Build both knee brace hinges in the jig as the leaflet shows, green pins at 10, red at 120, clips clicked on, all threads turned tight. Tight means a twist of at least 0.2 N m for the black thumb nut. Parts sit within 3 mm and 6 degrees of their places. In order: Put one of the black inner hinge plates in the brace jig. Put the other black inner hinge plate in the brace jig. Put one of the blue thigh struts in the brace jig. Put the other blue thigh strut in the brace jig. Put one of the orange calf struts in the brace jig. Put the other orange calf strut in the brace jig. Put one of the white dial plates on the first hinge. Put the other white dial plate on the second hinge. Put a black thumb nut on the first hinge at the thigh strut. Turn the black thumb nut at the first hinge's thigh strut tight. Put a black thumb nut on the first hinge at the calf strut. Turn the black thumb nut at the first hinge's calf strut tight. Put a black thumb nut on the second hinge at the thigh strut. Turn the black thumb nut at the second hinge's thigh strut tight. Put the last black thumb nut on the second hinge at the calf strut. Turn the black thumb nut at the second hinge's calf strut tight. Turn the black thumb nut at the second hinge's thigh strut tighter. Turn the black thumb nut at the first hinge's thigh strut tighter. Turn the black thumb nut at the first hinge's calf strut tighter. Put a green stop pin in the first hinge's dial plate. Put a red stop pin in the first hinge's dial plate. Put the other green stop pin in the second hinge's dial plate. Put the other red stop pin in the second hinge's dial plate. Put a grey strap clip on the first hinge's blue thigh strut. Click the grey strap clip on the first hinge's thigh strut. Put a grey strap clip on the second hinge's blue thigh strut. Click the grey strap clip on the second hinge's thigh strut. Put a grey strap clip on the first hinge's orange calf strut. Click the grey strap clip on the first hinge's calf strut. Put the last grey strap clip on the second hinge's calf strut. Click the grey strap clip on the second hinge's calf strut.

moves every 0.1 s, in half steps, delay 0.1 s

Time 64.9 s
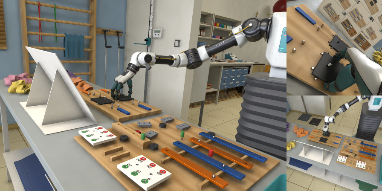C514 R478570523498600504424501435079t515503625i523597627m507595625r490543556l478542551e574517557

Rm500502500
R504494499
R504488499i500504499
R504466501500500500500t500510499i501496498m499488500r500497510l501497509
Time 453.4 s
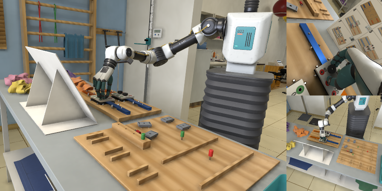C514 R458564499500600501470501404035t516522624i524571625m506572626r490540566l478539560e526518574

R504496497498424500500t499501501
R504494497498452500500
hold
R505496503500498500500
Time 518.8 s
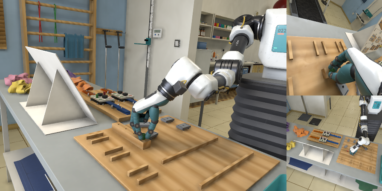C514 R505567399500600500400500510005t515535625i524553626m506555626r490540566l479539559e585521455

R502498500t501512496i498496498m500496497r500500497l500500497
Rt501512496i498495498m500495497l501500497
Rr500500497
Ri499494498r500500497l501501498
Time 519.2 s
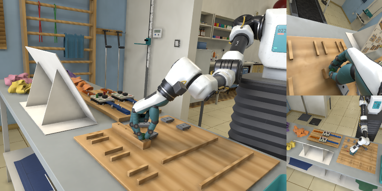C514 R505567399500600500400500510003t515536624i524554626m506555625r490540563l479539557e585521455

R504494501l501501498
R504490501r500500497l500500498
R504482499m499494498l500500498
R502468500r500501497l500500498
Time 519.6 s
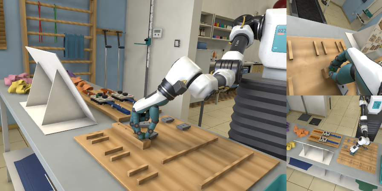C514 R505567399500600500400500510003t515537624i524553626m506555625r490540560l479540554e585521455

R502454500
R502446502r500501498l500501498
R504448501
R502464502r500501498
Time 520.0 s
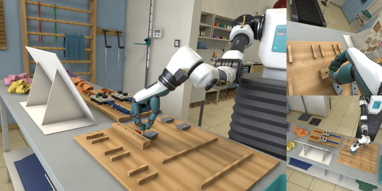C514 R505558399500600500400500510002t515537624i524553626m506555626r490541557l478541552e585520454

R502484500
hold
hold
hold
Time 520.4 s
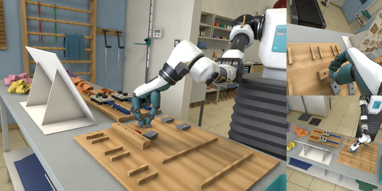C514 R505556399500600500400500510002t515537624i524553626m506555626r490542556l478541551e585519454

hold
R498484523498504500500
R491476548498506500500
R480478579500510500500
R475490596500512500500
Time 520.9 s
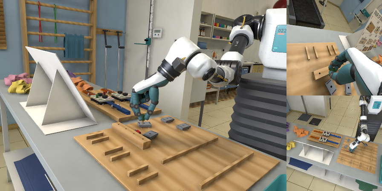C514 R503553405500600499401500512002t515537624i524553626m506555626r490542556l478541551e585522456

R471494609500514500500
R471496611500514500500
R473496609502514500500
R473496611502514500500
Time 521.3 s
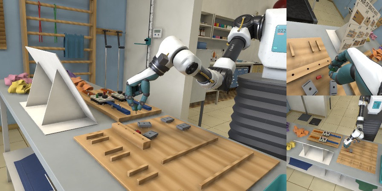C514 R497553426500600499402500522002t515537624i524553626m506555626r490542556l478541551e581530467

R473496609502514500500
R471496609500514500500
R471496609500514500500
R471496611500514502500
